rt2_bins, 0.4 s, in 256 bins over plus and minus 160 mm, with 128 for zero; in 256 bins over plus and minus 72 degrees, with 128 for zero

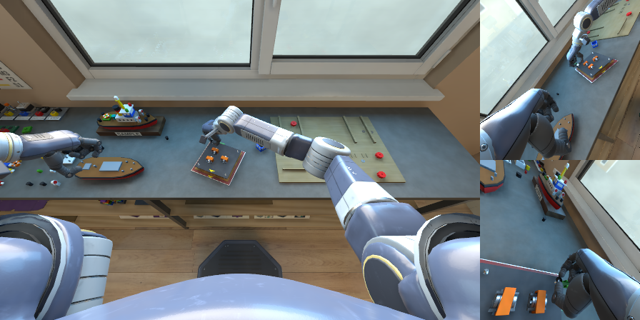R 578 125 40, 2 1 -100, 70 71 3, 3, tips 18 34 106, 19 58 108, 6 45 65, -10 42 57, -22 41 52. L 344 420 232, 0 -1 -100, -88 48 0, 21, tips 17 -22 107, 17 -72 108, 6 -43 74, -10 -40 66, -21 -39 60. Base. Head 0 57. Camera 103 2 630, 54 0 -84, 0 -100 0

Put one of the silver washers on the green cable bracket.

0 128 128 123 128 128 128 255 128 128 128 128 128 128 128 128 128 128 128 128 128 128 128 128 128 128 128 128 128 200 128 128 128 128 128 128 128 128 128 128 128 128 128 128 128 128 128 128 128 128
